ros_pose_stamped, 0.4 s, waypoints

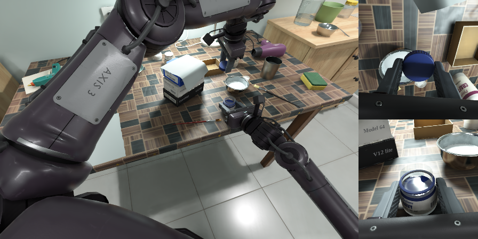R 626 76 26, 69 67 -28, 70 -72 0, 49. L 717 137 132, 28 6 -96, 71 66 24, 43. Camera 126 35 473, 58 30 -76, 45 -89 0
right_pose: {position: {x: 0.6257, y: 0.0760, z: 0.0261}, orientation: {x: -0.741, y: -0.301, z: -0.556, w: 0.226}}
right_gripper: {position: 0.0490}
left_pose: {position: {x: 0.7172, y: 0.1366, z: 0.1320}, orientation: {x: 0.401, y: 0.905, z: 0.083, w: 0.116}}
left_gripper: {position: 0.0425}

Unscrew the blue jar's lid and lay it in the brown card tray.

right_pose: {position: {x: 0.6256, y: 0.0761, z: 0.0262}, orientation: {x: -0.741, y: -0.301, z: -0.556, w: 0.226}}
right_gripper: {position: 0.0393}
left_pose: {position: {x: 0.7719, y: 0.1715, z: 0.1301}, orientation: {x: 0.689, y: 0.688, z: 0.191, w: 0.125}}
left_gripper: {position: 0.0326}
